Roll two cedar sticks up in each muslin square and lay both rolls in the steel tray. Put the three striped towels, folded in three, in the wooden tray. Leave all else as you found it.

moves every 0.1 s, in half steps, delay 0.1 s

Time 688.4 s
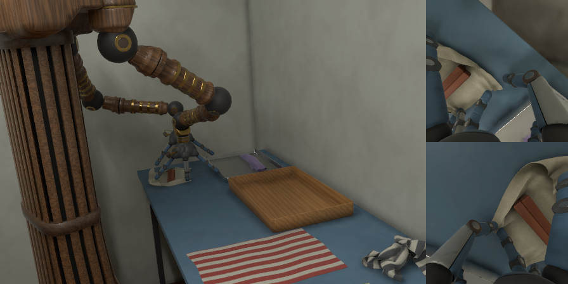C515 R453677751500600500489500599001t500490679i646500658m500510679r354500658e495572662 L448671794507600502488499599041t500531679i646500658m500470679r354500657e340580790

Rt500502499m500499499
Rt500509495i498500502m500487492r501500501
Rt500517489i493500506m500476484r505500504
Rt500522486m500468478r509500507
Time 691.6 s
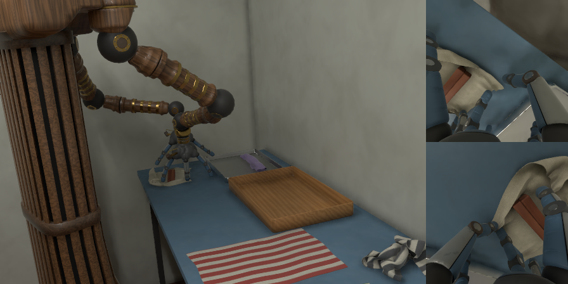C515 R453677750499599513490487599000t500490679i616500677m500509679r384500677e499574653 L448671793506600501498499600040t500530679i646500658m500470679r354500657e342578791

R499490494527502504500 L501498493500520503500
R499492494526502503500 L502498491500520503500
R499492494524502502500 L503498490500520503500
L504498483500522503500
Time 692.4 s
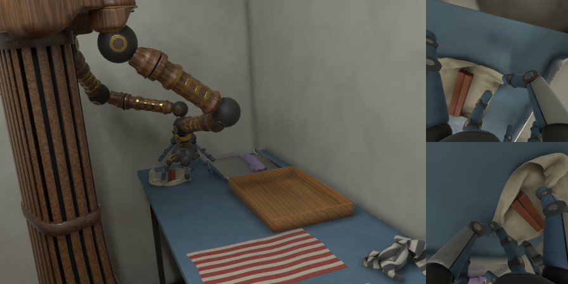C515 R453675750497594534492466594000t500490679i616500677m500510680r384500677e502579638 L450671786501600500533500594040t500530679i646500658m500470679r354500657e349574794

L504498483500514503500
hold
L500498497500502500500
hold
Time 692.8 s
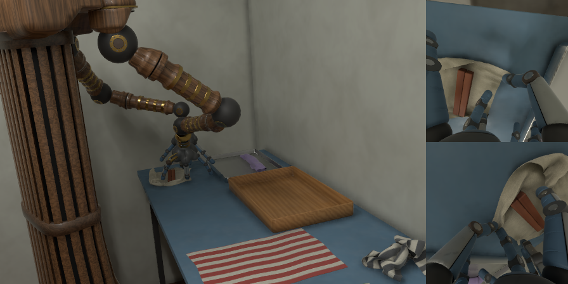C515 R453675750497594534492466594000t500490679i616500677m500510680r384500677e502579638 L451671784500600500539500592040t500530679i646500658m500470679r354500657e351573795

hold
L500498497e502508494
Le496528479
Le493544467
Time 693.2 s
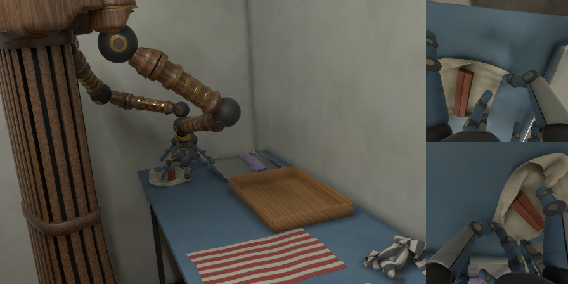C515 R453675750497594534492466594000t500490679i616500677m500510680r384500677e502579638 L451671784500600500539500592040t500530679i646500658m500470679r354500657e350576793

Le494548462
Le496548461
Le498546460
R500498497 Le501542460
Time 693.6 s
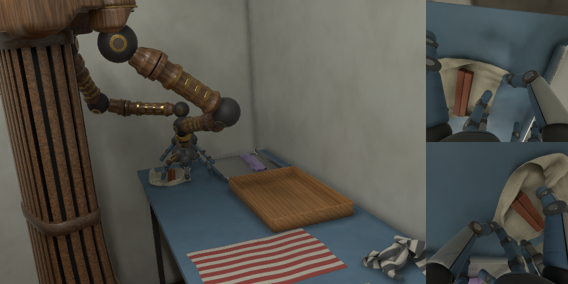C515 R453675750497594534492466594000t500490679i616500677m500510680r384500677e502579638 L451671784500600499539501592040t500530679i646500658m500470679r354500657e347587784

Le503540458
Le505540458
Le507538459
Le508534458
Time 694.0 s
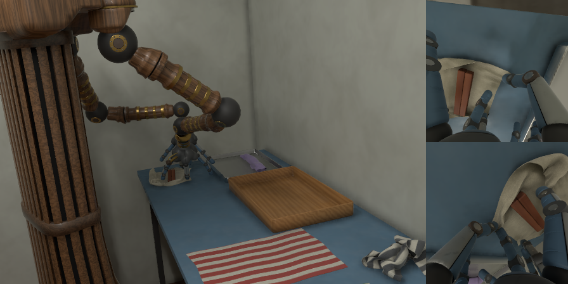C515 R453675750497594534492466594000t500490679i616500677m500510680r384500677e502579638 L451671784500600499539501592040t500530679i646500658m500470679r354500657e347596775

Le510528462
hold
hold
hold
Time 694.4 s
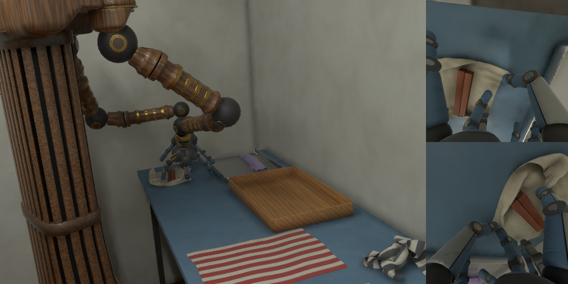C515 R453675750497594534492466594000t500490679i616500677m500510680r384500677e502579638 L451671784500600500539500592040t500530679i646500658m500470679r354500657e347599770

L498502496
L497504497
L494508498
L493510497
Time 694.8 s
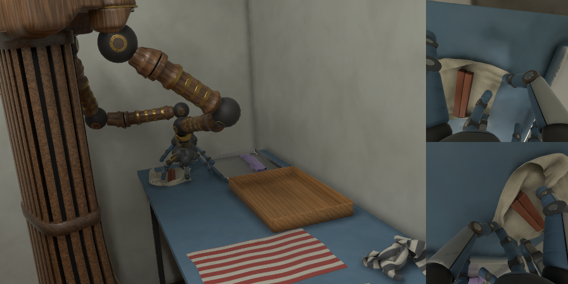C515 R453675750497594534492466594000t500490679i616500677m500510680r384500677e502579638 L450673784500600500539500592040t500530679i646500658m500470679r354500657e347600769

L495512496
L497512497
L497512497
L496512499
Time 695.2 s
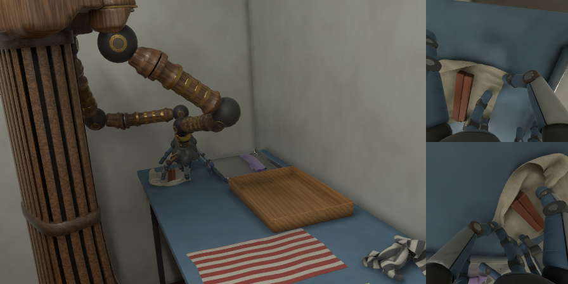C515 R453675750497594534492466594000t500490679i616500677m500510680r384500677e502579638 L449676784500600500539500592040t500530679i646500658m500470679r354500657e346601768

L498510499
L500506497
L500502497
hold
hold
